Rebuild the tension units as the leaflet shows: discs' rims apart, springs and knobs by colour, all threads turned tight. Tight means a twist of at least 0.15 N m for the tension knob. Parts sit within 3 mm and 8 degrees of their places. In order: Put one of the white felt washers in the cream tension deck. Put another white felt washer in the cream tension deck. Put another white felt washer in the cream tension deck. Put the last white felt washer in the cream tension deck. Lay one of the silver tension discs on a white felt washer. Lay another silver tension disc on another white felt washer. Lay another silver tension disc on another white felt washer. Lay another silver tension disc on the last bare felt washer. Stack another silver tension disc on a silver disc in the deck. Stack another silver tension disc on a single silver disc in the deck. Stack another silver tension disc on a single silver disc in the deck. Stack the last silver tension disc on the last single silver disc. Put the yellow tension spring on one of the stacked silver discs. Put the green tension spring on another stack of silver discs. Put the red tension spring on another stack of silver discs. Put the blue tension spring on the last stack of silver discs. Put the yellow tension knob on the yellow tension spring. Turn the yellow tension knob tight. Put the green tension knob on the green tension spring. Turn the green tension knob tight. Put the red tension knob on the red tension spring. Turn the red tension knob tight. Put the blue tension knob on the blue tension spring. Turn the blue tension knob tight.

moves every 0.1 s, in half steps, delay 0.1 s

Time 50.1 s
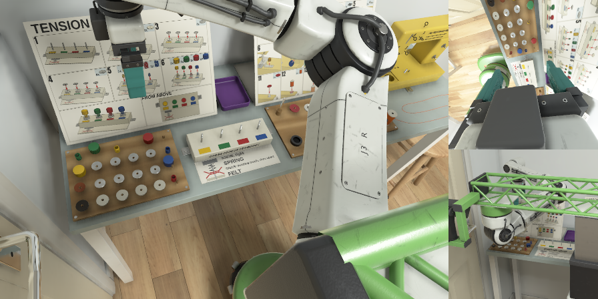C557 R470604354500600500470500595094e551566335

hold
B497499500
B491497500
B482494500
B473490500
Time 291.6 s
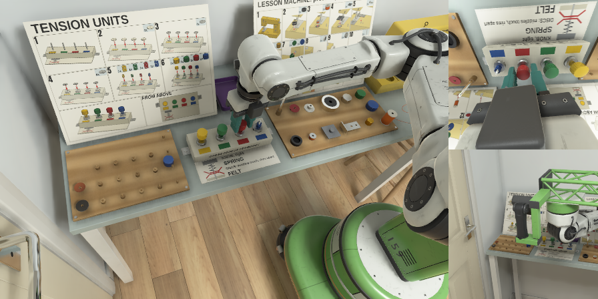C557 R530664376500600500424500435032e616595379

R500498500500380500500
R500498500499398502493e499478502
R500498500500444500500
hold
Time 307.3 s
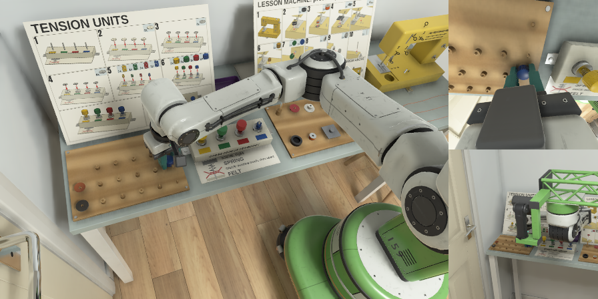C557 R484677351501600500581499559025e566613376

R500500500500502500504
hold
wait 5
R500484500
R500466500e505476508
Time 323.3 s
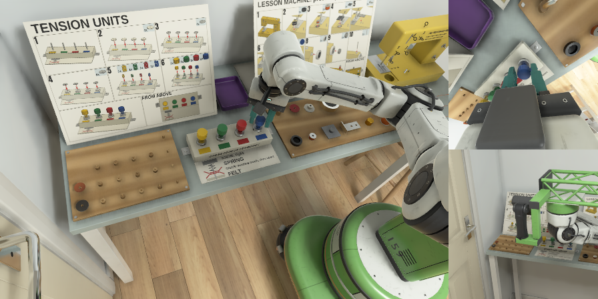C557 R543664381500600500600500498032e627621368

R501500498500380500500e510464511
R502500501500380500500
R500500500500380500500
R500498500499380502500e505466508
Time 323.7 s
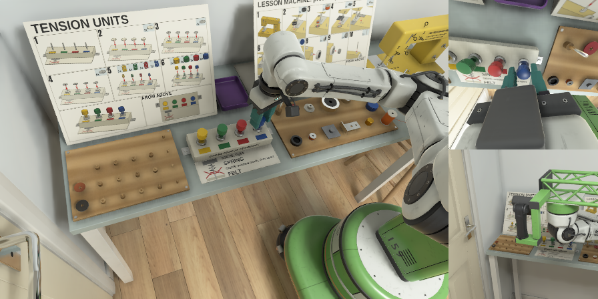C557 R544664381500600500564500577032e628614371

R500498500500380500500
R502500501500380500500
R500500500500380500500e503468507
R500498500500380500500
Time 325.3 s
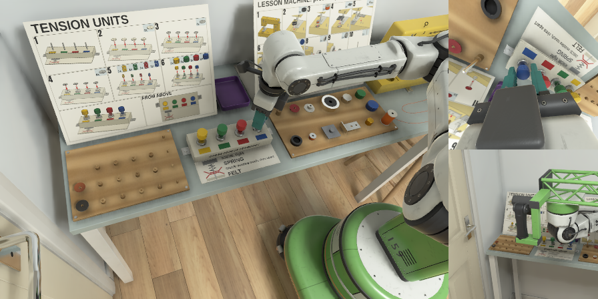C557 R543664381500600501473501404032e628591375

R500500500
R500498500500498500500
R500498500500500500493
hold
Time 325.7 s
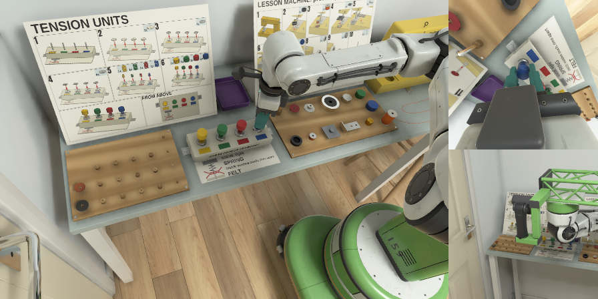C557 R544664381500600500484500401026e628591375

hold
hold
R500498500500526500500
R500498500500574500500
R500498500500608500500
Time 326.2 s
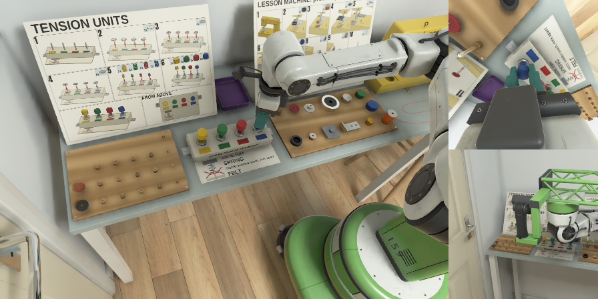C557 R544664381500600500469500405025e628592375

R500498500500618500500e504516498
R500498500500620500500
R500498500500620500500
R500498500500620500500
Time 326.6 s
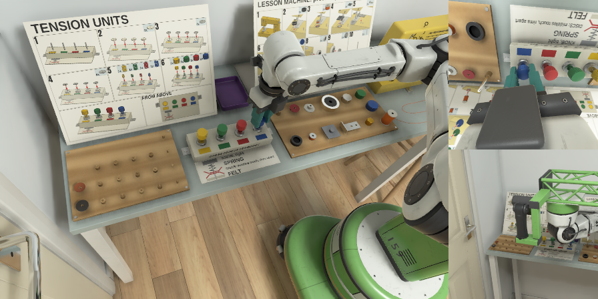C557 R544664381500600500407500463025e629597374

R500498500500620500500
R500498500500620500500
R500498500500620500500e498524496
R500498500500620500500
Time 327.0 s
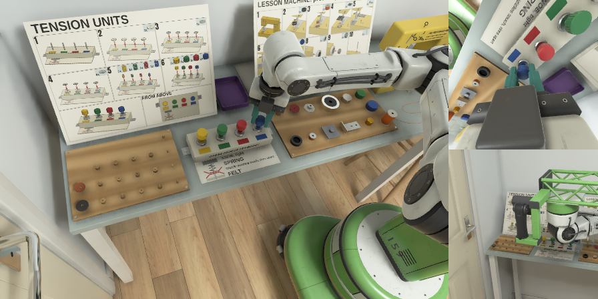C557 R544664381500600500413500549025e629603373

R500498500500620500500
R500498500500620500500e496526495
R500498500500620500500
R500498500500620500500
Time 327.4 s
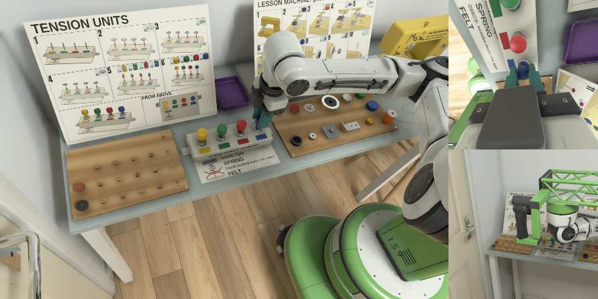C557 R544664381500600500483500599025e629609372

R500498500500622500500e494528494
R500498500500622500500
R500498500500620500500
R500498500500620500500e494530491
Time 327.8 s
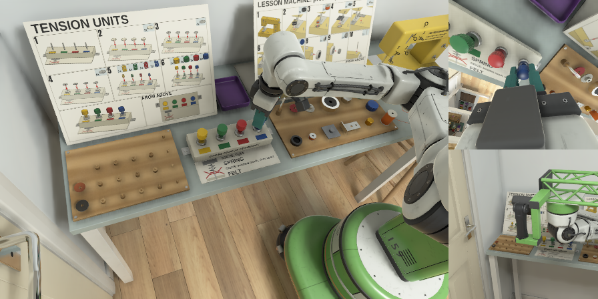C557 R544664381500600500567500574025e628617370

R500498500500620500500
R500498500500620500500
R500498500500620500500e490536489
R500498500500620500500
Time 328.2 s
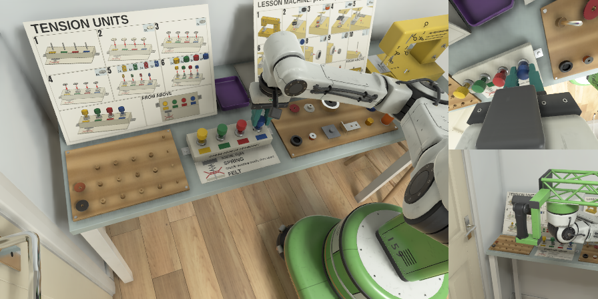C557 R544664381500600500600500494025e626624367

R500498500500620500500e489534488
R500498500500592500500
R500498500500546500500
hold
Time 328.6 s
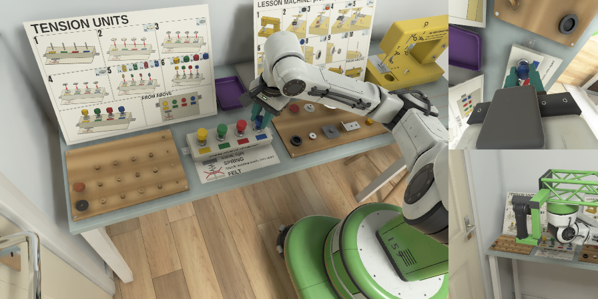C557 R544664381500600500570500428025e625630365

hold
hold
R500498500500500500510
R500498500500500500507
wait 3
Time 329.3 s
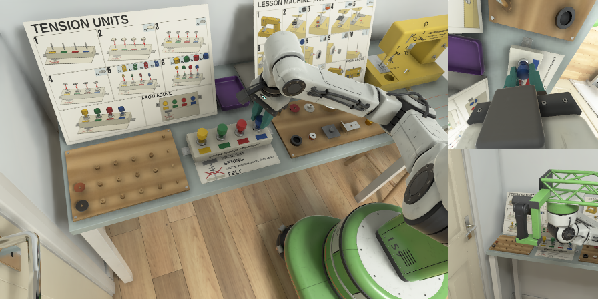C557 R544664381500600500568500427027e624630365

hold
R500500500500472500500
R500500500500426500500e510472511
R500500500500392500500
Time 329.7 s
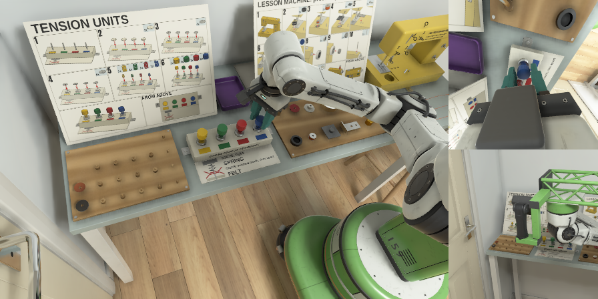C557 R544664381500600500579500438032e625627366

R500498500500382500500
R500498500499380502500e511460512
R501500498500380500500
R500500500500380500500
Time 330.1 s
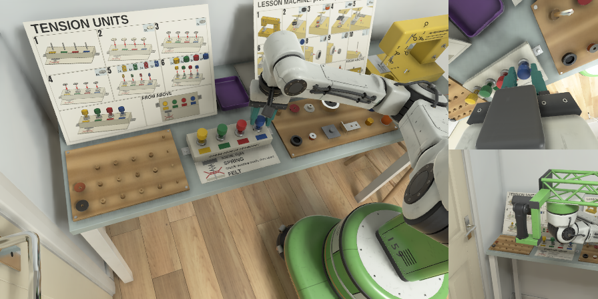C557 R544664381500600500598500521032e628619369

R500500500500380500500e507464512
R500498500500380500500
R500498500500380500500
R500500500500380500500e503470507
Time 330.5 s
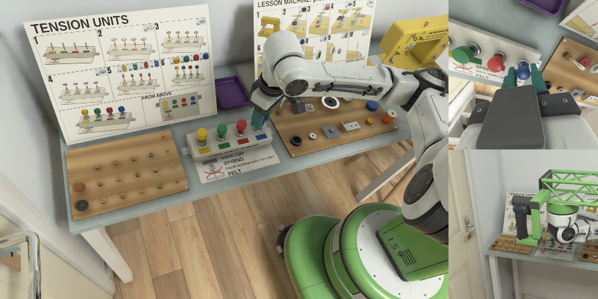C557 R543664381500600500545500589032e629612371

R500500500500380500500
R500500500500380500500
R500500500500380500500e503468507
R500498500500380500500
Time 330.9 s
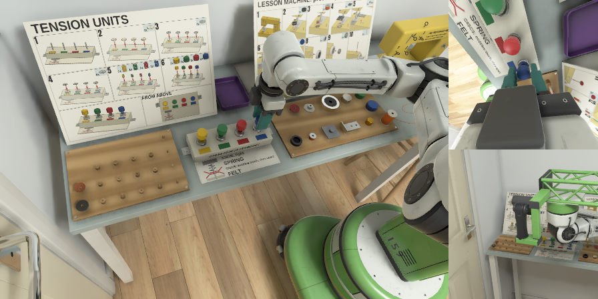C557 R543664381500600500458500591032e629605373

R501498498500380500500
R500500500500380500500
R500500500499380502500e499472504
R500498500499380502500
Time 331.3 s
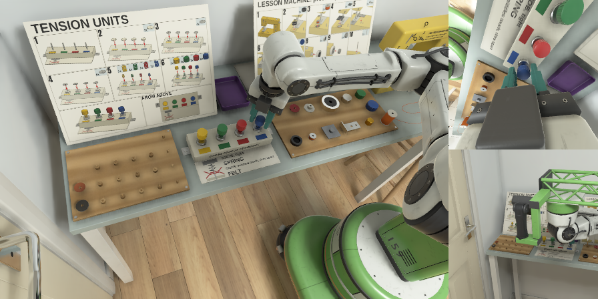C557 R543664381500600500403500524032e629600374

R500498500500380500500
R500500500500380500500
R500500500500380500500e498474503
R502498501502380501500
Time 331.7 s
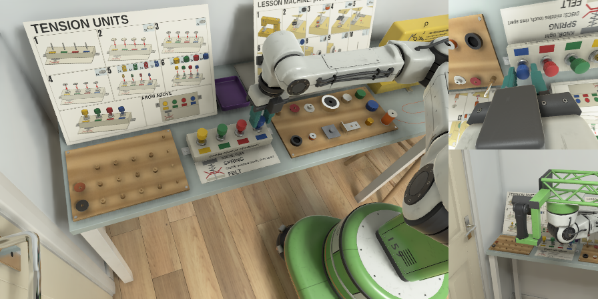C557 R543664381501600500420500440032e628594375

R500500500502380501500
R501500498499408502493
R500498500498454499500
R500498500500488500500
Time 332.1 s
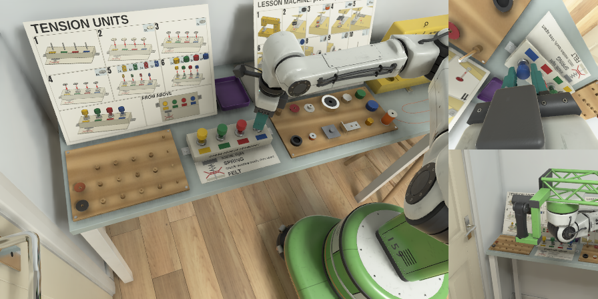C557 R544664381500600500482500402032e628591375

R500500500
hold
R500500500500500500493
hold
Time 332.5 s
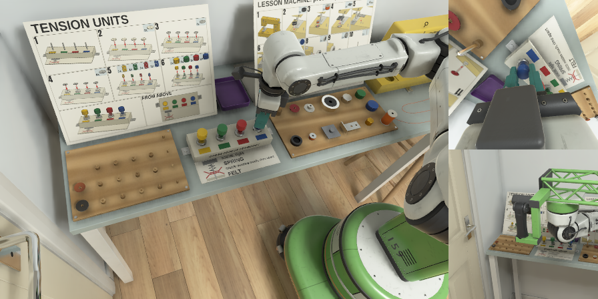C557 R543664381500600500484500401025e628591375

hold
R500500500500528500500
R500500500500574500500e500508500
R500500500500608500500
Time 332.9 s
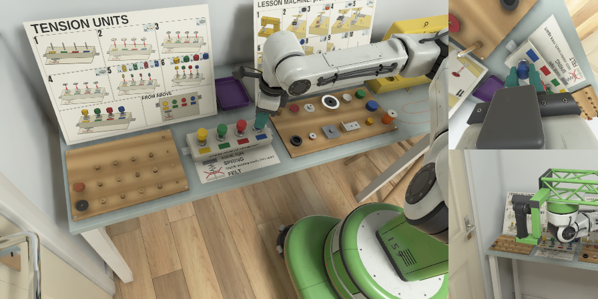C557 R543664381500600500469500405025e628592375

R500500500500618500500
R500500500500620500500
R500500500500620500500
R500500500500620500500
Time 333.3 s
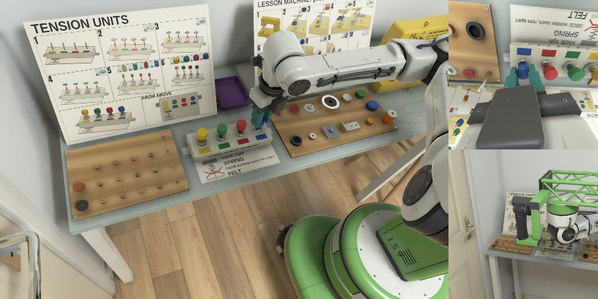C557 R544664381500600501407500463025e629597374

R500500500500620500500e501524496
R500500500500620500500
R500500500500620500500
R498500499500620500500e502522497
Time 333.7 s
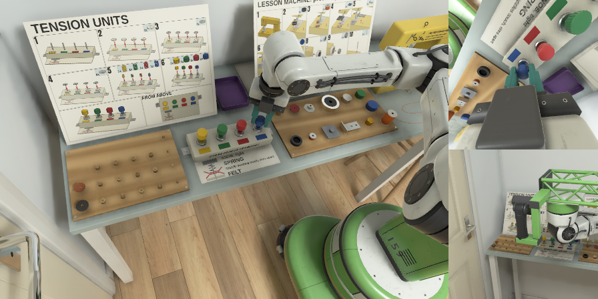C557 R544664381500600501413500549025e629603373

R498500499500620500500
R498500499499620502500
R498500499499620502500
R500500500500620500500
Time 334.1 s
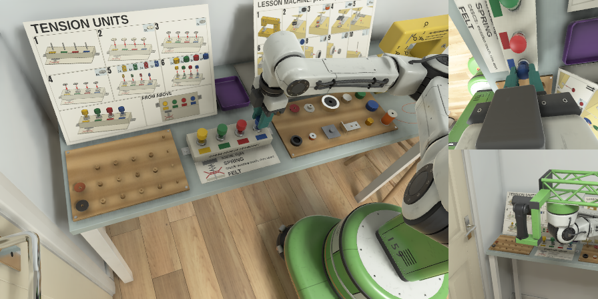C557 R544664381500600500483500599025e629609372

R500500500500620500500e497528493
R500500500500622500500
R498500499500620500500
R500500500500620500500e494532491
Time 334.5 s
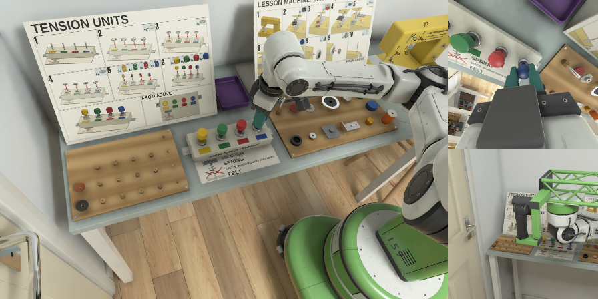C557 R544664381500600500567500574025e628616370

R500500500500620500500
R499500502500620500500
R499500502500620500500e490536489
R499500502500620500500
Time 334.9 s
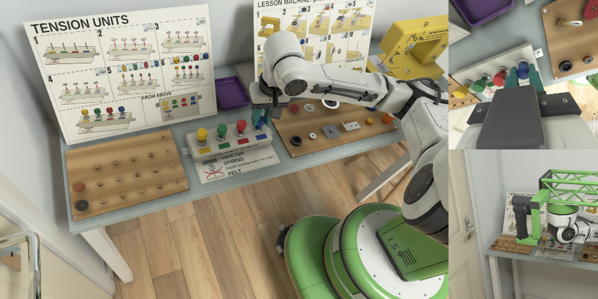C557 R544664381500600500600500495025e627624368

R500500500500620500500e487536487
R500500500500594500500
R500500500500546500500
hold
